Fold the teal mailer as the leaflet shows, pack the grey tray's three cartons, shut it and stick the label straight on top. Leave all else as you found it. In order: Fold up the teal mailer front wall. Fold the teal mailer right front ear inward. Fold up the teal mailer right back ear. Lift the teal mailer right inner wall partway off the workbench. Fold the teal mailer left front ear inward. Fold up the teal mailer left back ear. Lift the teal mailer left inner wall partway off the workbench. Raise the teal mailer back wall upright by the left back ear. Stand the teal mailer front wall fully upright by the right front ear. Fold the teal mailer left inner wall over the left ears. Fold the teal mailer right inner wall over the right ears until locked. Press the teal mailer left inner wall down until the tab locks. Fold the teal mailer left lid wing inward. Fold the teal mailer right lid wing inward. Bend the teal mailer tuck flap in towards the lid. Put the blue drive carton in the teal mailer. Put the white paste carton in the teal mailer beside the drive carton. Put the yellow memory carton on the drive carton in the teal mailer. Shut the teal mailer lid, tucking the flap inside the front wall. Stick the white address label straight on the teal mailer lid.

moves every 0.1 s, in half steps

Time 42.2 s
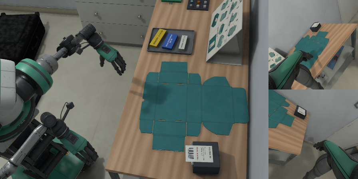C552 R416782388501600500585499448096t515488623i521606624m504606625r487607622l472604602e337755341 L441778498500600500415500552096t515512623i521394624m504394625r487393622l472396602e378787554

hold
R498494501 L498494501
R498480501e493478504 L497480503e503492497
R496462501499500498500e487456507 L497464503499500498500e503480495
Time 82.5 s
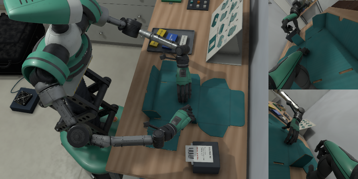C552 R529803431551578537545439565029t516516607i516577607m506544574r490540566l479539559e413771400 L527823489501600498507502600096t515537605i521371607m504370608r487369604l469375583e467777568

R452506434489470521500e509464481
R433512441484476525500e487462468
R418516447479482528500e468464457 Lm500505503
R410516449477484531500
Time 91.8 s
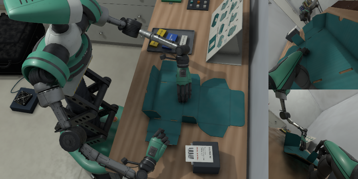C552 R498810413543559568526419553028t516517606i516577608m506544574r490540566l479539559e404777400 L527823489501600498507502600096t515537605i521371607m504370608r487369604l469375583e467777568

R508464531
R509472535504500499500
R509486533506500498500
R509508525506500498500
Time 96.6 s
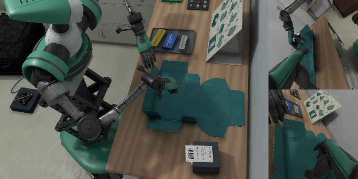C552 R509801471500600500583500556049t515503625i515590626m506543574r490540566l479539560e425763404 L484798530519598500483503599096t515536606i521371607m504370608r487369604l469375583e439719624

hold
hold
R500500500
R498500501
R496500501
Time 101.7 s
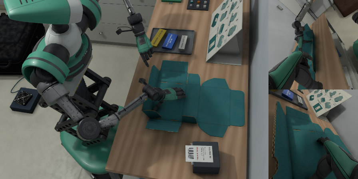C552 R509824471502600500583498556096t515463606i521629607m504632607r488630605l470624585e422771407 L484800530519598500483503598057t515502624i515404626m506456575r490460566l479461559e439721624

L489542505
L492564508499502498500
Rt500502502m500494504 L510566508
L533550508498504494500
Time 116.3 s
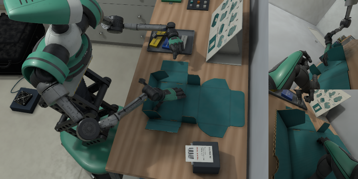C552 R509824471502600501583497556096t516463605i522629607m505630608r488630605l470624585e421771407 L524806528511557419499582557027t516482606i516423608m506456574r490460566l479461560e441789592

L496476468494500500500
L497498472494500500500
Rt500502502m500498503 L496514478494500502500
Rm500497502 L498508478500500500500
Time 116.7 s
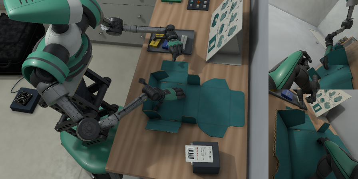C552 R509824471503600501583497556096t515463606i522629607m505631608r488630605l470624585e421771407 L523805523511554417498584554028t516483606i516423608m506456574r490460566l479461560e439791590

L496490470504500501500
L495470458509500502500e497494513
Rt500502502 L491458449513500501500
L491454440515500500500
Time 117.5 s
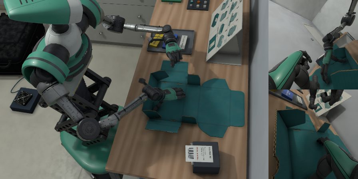C552 R509824471502600501583498556096t515463606i522629607m504631608r488630605l470624585e421771407 L518792500510567427498574568028t516483606i516423608m506456574r490460566l479461560e442788592

Rt499502502
hold
L504502501
Rm501497503 L505504503502500501500
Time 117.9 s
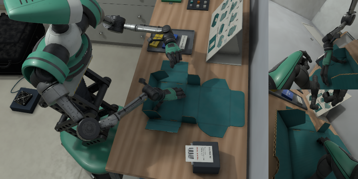C552 R509824471502600501583498556096t515463606i522629607m504631608r488630605l470624585e421771407 L518792500511568427498573568028t516483606i516423608m506456574r490460566l479461560e443788591

L508514523515500502500
Rt500502502 L513528548528502505500
L516536562536502505500
Rm500497504 L518538561537502507500
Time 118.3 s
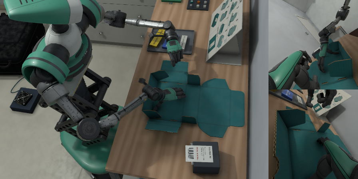C552 R509824471502600501583498556096t515463606i522629607m504631608r488630605l470624585e421771407 L520798510508581442497558581028t516483606i516423608m506456574r490460566l479461560e445783597

L518538559537502507500e523458531
L518538559537502507500
L516544560536502505500
L515550556536502505500
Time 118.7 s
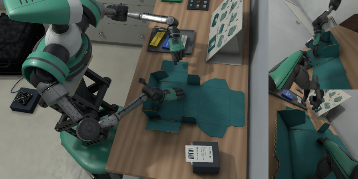C552 R509824471503600501583497556096t515463606i522629607m504631609r488630605l470624585e421771407 L522805522505592462496538592028t516483606i516423608m506456574r490460566l479461560e449776602

L516554554536502505500
Rm501497502 L516556552537502507500
L514558546533502506500
L512558536528502503500
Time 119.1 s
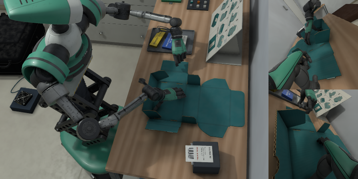C552 R509824471502600501583498556096t515463606i522629607m504631608r488630605l470624585e421771407 L525818534500599488497512599028t516483606i516423608m506456574r490460566l479461560e453772602

L507552519517502502500
L503542503509500502500
L500526492
L499514488502500499500t500501500
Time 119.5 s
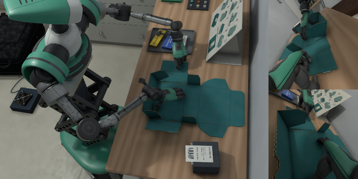C552 R509824471502600501583498556096t515463606i522629607m504631608r488630605l470624585e422771407 L526824536500600494497506600028t516483606i516424607m506456574r490460566l479461560e454773600

L497514482
Rm501496503 L497514480498500501500i499498501
L496510486490500501500
L497508490477500500500t501500500i500497501
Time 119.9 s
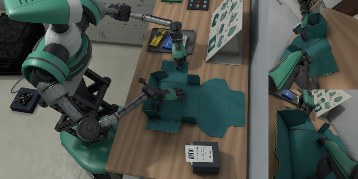C552 R509824471502600501583498556096t514463606i522629607m503630608r488630605l470624585e422771407 L525823534501600491497509600030t515485607i516423608m506456574r490460566l479461560e453774600

L498506492471500499500i500499500
Rt501502502 L498506492470500497500t502499500
L498506492470500497500t502498500i500501500
L498506492471500499500
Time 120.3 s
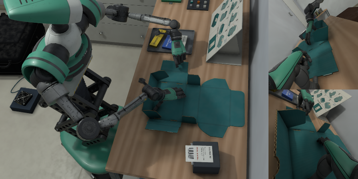C552 R509824471502600501583498556096t515463606i522629607m503631608r488630605l470624585e422771407 L525822534504596473497527596031t515486607i516422608m506456574r490460566l479461560e450776601

Rm502496503 L500510492479500499500t502497499
L499512490488500501500t502496499
hold
hold
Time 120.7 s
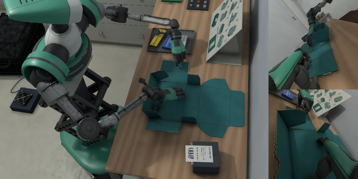C552 R509824471502600501583498556096t515463606i522629607m504631608r488630605l470624585e422771407 L525821534504594467498533594030t515485607i516423608m506456574r490460566l479461560e448777601

Rt502502502 L499506488484500500500t502496499
L497498490468498498500
L498494492462498496500
L498492494462498496500e480522489
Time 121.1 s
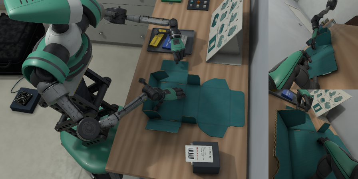C552 R509824471502600501583498556096t515463606i522629607m504630608r488630605l470624585e421771407 L525820534506589454498546589030t516485608i516423608m506456574r490460566l479461560e446780600

Rt501503502 L498490494460498496500
L500488494458496497500t502495498
L500486494458496497500
Rm502497503 L498484492460496496500t502496498
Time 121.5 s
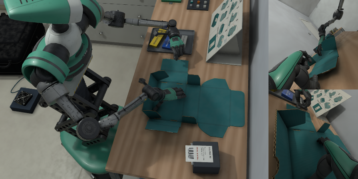C552 R510824471503600501583497556096t515463605i522629607m504630608r488630605l470624585e421771407 L525815535510571430498570571027t516482606i516423608m506456574r490460566l479461560e443784597

L498476484464498497500
L495468474468500498500t502499500
L495464464479500499500t502501501
L493468458t501502501
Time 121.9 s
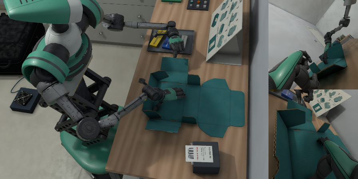C552 R509824471503600501583497556096t515463605i522629607m504630608r488630605l470624585e421771407 L525808532511558420499581559024t517479605i516423608m506456574r490460566l479461560e442787594

L492476454492500502500t501503502
L492486454490500503500t501504502e490510492
L494504462t501506502
Rt501502502 L497520472494498500500t501508502
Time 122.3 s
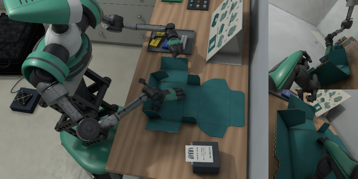C552 R509824471502600501583498556096t515463605i522629607m505631608r488630605l470624585e421771407 L523805524510556417498583556028t517483607i516423608m506456574r490460566l479461560e440788593

L499506473498498499500t500506501
L496484468504500501500
Rm500497503 L493466456509500502500
Rt500502502 L490456447511500501500t500500499
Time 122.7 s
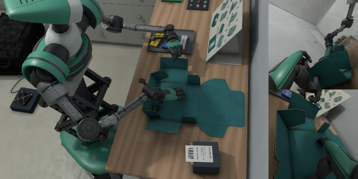C552 R510824471503600501583498556096t515463605i522629607m504630608r488630605l470624585e421771407 L522802519511558419498582558033t516488608i516423608m506456575r490460566l479461560e440789593

L489456435513500501500t500498499
L487460429513500501500t500497499
L486468425513500501500t500498499e518488504
L487474429513500501500t500498499
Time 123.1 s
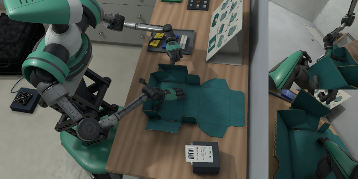C552 R509824471502600501583498556096t515463605i522629607m504631608r488630605l470624585e421771407 L518793503510566426499575566029t516484607i516423608m506456574r490460566l479461560e442787594

L494486454
hold
Rm501496504 L501500498500498500500
hold
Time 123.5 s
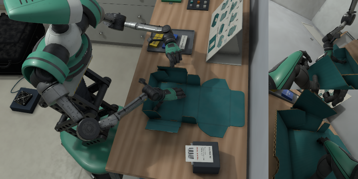C552 R509824471503600501583498556096t515463605i522629607m504630608r488630605l470624585e421771407 L518791500511568428498573568028t516483606i516423608m506456574r490460566l479461560e444786594

hold
Lt501501500
hold
L508512523494500502500
Rm500497503 L517526564488500501500
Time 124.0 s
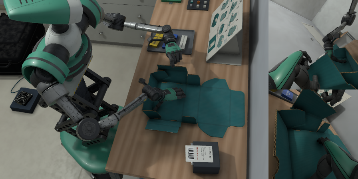C552 R509824471503600501583497556096t515463605i522629607m504631608r488630605l470624585e421771407 L518792503511566426498575567028t516483607i516423608m506456574r490460566l479461560e443786594

L524536597482500501500t500501500
L525540609481500499500
L523512595487500499500e495494512
Rt500503502m501496502 L518462568494500500500e505478526
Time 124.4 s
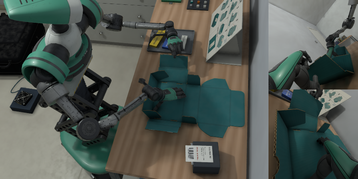C552 R509824471503600501583497556096t515463605i522629607m504630608r488630605l470624585e421771406 L523796522511558419498581558029t516484607i516423608m506456574r490460566l479461560e439787595

L519432534503500497500e516468531
L523438502519500495500e529464525
L529462478531500494500
L533486467537500490500
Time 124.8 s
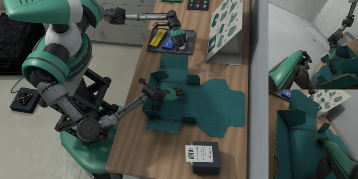C552 R509824471502600501583498556096t515463605i522629607m504630607r488630605l470624585e421771407 L527786522514569429501572569029t516484607i516423608m506456574r490460566l479461560e445780600

L533504462537500490500
L533510460537500490500
Rm501497504 L533510460539500490500
L531510461538500488500
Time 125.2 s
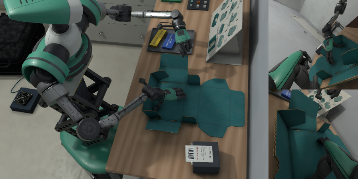C552 R509824471503600501583497556096t515463605i522629607m504630608r488630605l470624585e421771407 L534788515519584450507550586029t516484607i516423608m506456574r490460566l479461560e455774598

Rt501502503 L531510459536500486500t499505506i499495506
L531512459536500486500t499509512i499489514
Rt501502502 L531512459535502485500t499511516i499488516
L529512459535504483500t500508511
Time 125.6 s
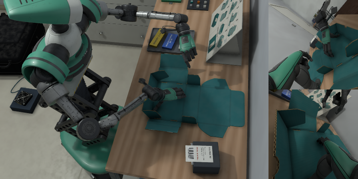C552 R509824471503600501583498556096t515463606i522629607m504631608r488630605l470624585e421771407 L540790507529592472512525596046t515494621i515409624m506456574r490460566l479461560e464769591

L529512459535504483500t502504506
L529512461535504483500t501500502
L529512459533506483500t499501500
L529512459532506481500
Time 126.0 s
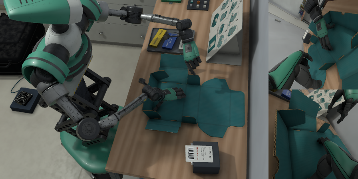C552 R509824471503600501583497556096t515463605i522629607m504631608r488630605l470624585e421771407 L546792500540591493517500599048t516496624i515409626m506456574r490460566l479461560e471765582

L523510469527504485500
L512506484t500501500
Rm500496502
Rt500503502
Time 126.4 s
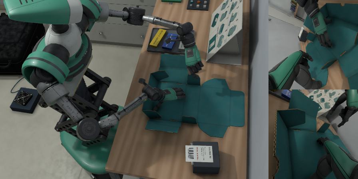C552 R509824471503600501583497556096t515463605i522629607m504630608r488630605l470624585e421771407 L548793497545589501518490598050t515497624i515409626m506456574r490460566l479461560e474763576

hold
hold
hold
L502504499
Rm501497504
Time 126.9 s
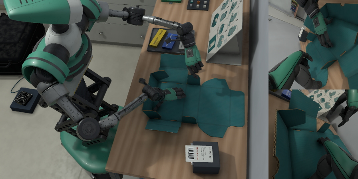C552 R509824471502600501583498556096t515463605i522629607m504630607r488630605l470624585e421771407 L548793497545589501518490598050t515497624i515409626m506456574r490460566l479461560e474763576

L502504499
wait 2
Rt500502502
Lt500501500i501498500m500500504
Lt500506500i504492500m499495522
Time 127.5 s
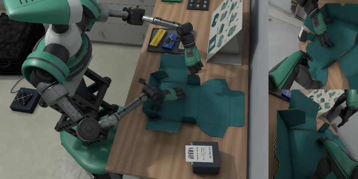C552 R509824471503600501583497556096t515463605i522629607m504630608r488630605l470624585e421771407 L548793497545589501518490598050t515498624i515408626m506456577r490460566l479461560e474764576

Lt500511500i506488500m498472544
Lt500513499i506491500m498449544
Li505493499m498449527
Lm503463507
